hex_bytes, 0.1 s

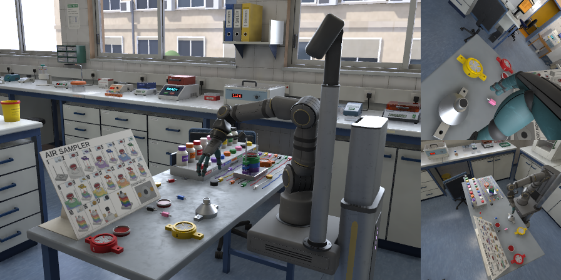R 8 451 1383, 0 100 1, -66 1 -75, 81, tips 13 -10 103, 18 87 105, 3 90 105. Base. Camera 606, 0 24 97, 100 -1 0

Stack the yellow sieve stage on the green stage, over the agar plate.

83A94B8477FD7F9779000800800800800800800800800800800800800
